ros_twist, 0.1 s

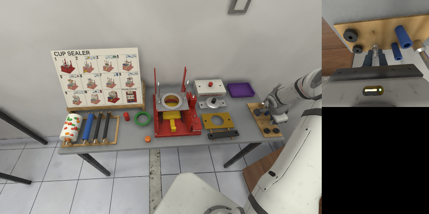R 694 -57 39, 30 -35 -89, 77 64 1, 17. Base. Head 36 53. Camera -17 194 736, 48 35 -80, 59 -81 0

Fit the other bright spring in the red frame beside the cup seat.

twist: {linear: {x: 0.001, y: 0.000, z: 0.043}, angular: {x: 0.00, y: 0.00, z: 0.00}}
gripper: {position: 0.008}
cmd_vel: {linear: {x: 0.000, y: 0.000}, angular: {z: 0.00}}
head: {pan: 0.00, tilt: 0.00}
